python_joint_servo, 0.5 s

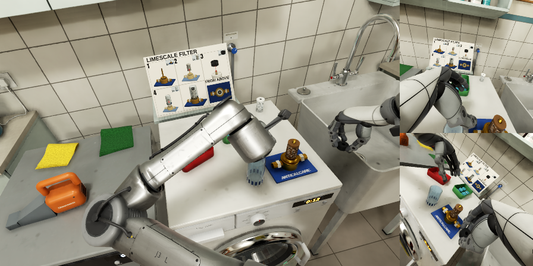R joints 122 62 -101 125 -98 50 -111, 477 -55 185, 0 0 -100, 89 46 0, 19, tips 15 31 134, 25 65 135, 7 68 135, -12 61 131. L joints 52 67 -25 132 -125 79 -75, 559 151 205, 32 -61 -73, -91 -41 -6, 70, tips 12 -8 134, 25 -94 135, 6 -94 135, -11 -94 131. Torso joints 637. Base. Camera 69 350 663, 75 -1 -66, -10 -99 -10
right.servo_j([2.136, 1.079, -1.770, 2.188, -1.702, 0.872, -1.942])
right.gripper.move(0.019)
right.move_thumb(0.015, 0.031, 0.134)
right.move_index(0.025, 0.065, 0.135)
right.move_middle(0.007, 0.068, 0.135)
right.move_ring(-0.012, 0.061, 0.131)
left.servo_j([0.911, 1.173, -0.431, 2.296, -2.178, 1.370, -1.307])
left.gripper.move(0.070)
left.move_thumb(0.012, -0.008, 0.134)
left.move_index(0.025, -0.094, 0.135)
left.move_middle(0.006, -0.094, 0.135)
left.move_ring(-0.011, -0.094, 0.131)
torso.move(0.637)
base.move(0.000, 0.000, 0.000)

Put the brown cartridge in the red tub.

right.servo_j([2.136, 1.080, -1.770, 2.190, -1.702, 0.872, -1.940])
right.gripper.move(0.004)
right.move_thumb(0.010, 0.042, 0.131)
right.move_index(0.024, 0.062, 0.134)
right.move_middle(0.007, 0.061, 0.133)
left.servo_j([0.981, 0.957, -0.591, 2.276, -2.304, 1.452, -1.254])
left.move_thumb(0.011, -0.008, 0.134)
left.move_middle(0.006, -0.093, 0.135)
left.move_ring(-0.011, -0.095, 0.131)
